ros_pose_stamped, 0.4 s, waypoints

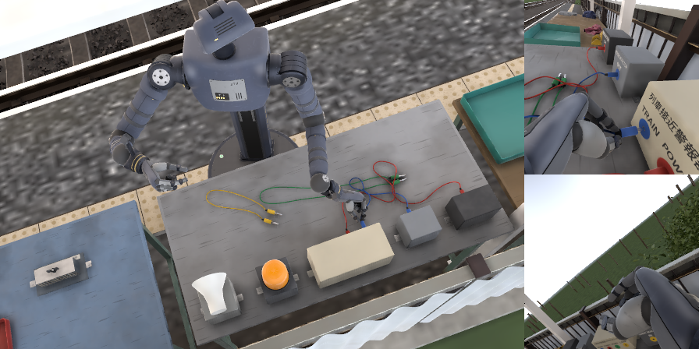R 498 -108 482, -11 99 -12, 97 13 20, 13, tips 15 27 125, 15 66 125, 6 44 74, -10 40 66, -22 39 60. L 488 478 48, 63 29 -72, 42 -91 0, 0, tips 14 -36 125, 16 -55 127, 6 -43 74, -10 -40 66, -21 -39 60. Base. Camera 1136 286 1930, -40 -9 -91, -3 100 -9
right_pose: {position: {x: 0.4978, y: -0.1079, z: 0.4816}, orientation: {x: -0.442, y: -0.604, z: -0.490, w: 0.446}}
right_gripper: {position: 0.0129}
right_thumb: {thumb_x: 0.0147, thumb_y: 0.0272, thumb_z: 0.1246}
right_index: {index_x: 0.0153, index_y: 0.0662, index_z: 0.1253}
right_middle: {middle_x: 0.0064, middle_y: 0.0439, middle_z: 0.0741}
right_ring: {ring_x: -0.0099, ring_y: 0.0401, ring_z: 0.0660}
right_little: {little_x: -0.0215, little_y: 0.0388, little_z: 0.0598}
left_pose: {position: {x: 0.4883, y: 0.4776, z: 0.0477}, orientation: {x: -0.906, y: -0.198, z: -0.366, w: 0.078}}
left_gripper: {position: 0.0000}
left_thumb: {thumb_x: 0.0144, thumb_y: -0.0358, thumb_z: 0.1247}
left_index: {index_x: 0.0162, index_y: -0.0553, index_z: 0.1265}
left_middle: {middle_x: 0.0063, middle_y: -0.0433, middle_z: 0.0739}
left_ring: {ring_x: -0.0096, ring_y: -0.0400, ring_z: 0.0661}
left_little: {little_x: -0.0212, little_y: -0.0388, little_z: 0.0597}
base: {forward: 0.0000, left: 0.0000, turn_left: 0.000}

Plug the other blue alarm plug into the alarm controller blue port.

right_pose: {position: {x: 0.4981, y: -0.1077, z: 0.4815}, orientation: {x: -0.442, y: -0.604, z: -0.490, w: 0.447}}
right_gripper: {position: 0.0127}
right_thumb: {thumb_x: 0.0147, thumb_y: 0.0273, thumb_z: 0.1246}
right_index: {index_x: 0.0150, index_y: 0.0665, index_z: 0.1253}
right_middle: {middle_x: 0.0063, middle_y: 0.0439, middle_z: 0.0740}
right_ring: {ring_x: -0.0100, ring_y: 0.0403, ring_z: 0.0668}
right_little: {little_x: -0.0213, little_y: 0.0388, little_z: 0.0603}
left_pose: {position: {x: 0.4992, y: 0.4803, z: 0.0477}, orientation: {x: -0.906, y: -0.198, z: -0.366, w: 0.078}}
left_thumb: {thumb_x: 0.0165, thumb_y: -0.0539, thumb_z: 0.1185}
left_index: {index_x: 0.0193, index_y: -0.0362, index_z: 0.1191}
left_middle: {middle_x: 0.0063, middle_y: -0.0433, middle_z: 0.0714}
left_ring: {ring_x: -0.0096, ring_y: -0.0400, ring_z: 0.0636}
left_little: {little_x: -0.0207, little_y: -0.0393, little_z: 0.0572}
